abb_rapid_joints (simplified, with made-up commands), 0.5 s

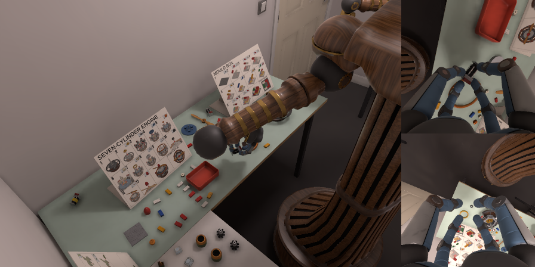R joints 76 79 -89 142 84 -100 -18, 436 -300 1116, 0 0 -100, 10 100 0, 43, tips 0 -32 179, 32 0 179, 0 31 179, -32 0 179. L joints 85 80 -138 145 24 -85 -27, 368 387 906, 25 27 -93, 16 93 32, 50, tips 0 42 179, 22 -1 181, 0 -27 179, -19 0 180. Torso joints 443. Base. Camera -409 981 1965, 64 -32 -70, -52 -85 -9
T_ROB_R: MoveAbsJ [75.5,78.7,-88.6,142.4,84.0,-99.9,-18.2], v10, fine, tool0;
T_ROB_R: g_MoveTo 43.2;
T_ROB_R: Set_thumb [0.0,-31.6,178.5];
T_ROB_R: Set_index [31.7,0.0,178.8];
T_ROB_R: Set_middle [0.0,31.2,178.7];
T_ROB_R: Set_ring [-31.7,0.0,178.7];
T_ROB_L: MoveAbsJ [85.3,79.7,-138.2,145.4,23.7,-85.4,-26.7], v10, fine, tool0;
T_ROB_L: g_MoveTo 49.5;
T_ROB_L: Set_thumb [0.0,41.9,178.7];
T_ROB_L: Set_index [21.7,-0.8,181.3];
T_ROB_L: Set_middle [-0.1,-27.3,178.8];
T_ROB_L: Set_ring [-19.4,0.3,180.1];
Set_torso [442.6];
Set_base [0.0,0.0,0.0];

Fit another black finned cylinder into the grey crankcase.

T_ROB_R: MoveAbsJ [75.6,78.8,-88.5,142.5,84.1,-99.9,-18.2], v10, fine, tool0;
T_ROB_R: g_MoveTo 43.1;
T_ROB_R: Set_thumb [0.0,-32.3,178.8];
T_ROB_R: Set_index [32.1,0.0,178.9];
T_ROB_R: Set_middle [0.0,31.5,178.9];
T_ROB_R: Set_ring [-32.1,0.0,178.9];
T_ROB_L: MoveAbsJ [65.1,69.9,-129.6,144.2,27.6,-97.3,-27.9], v300, fine, tool0;
T_ROB_L: g_MoveTo 49.9;
T_ROB_L: Set_thumb [0.0,42.0,178.7];
T_ROB_L: Set_index [12.3,-0.8,177.1];
T_ROB_L: Set_middle [-0.2,-27.6,178.9];
T_ROB_L: Set_ring [-10.4,0.7,176.3];
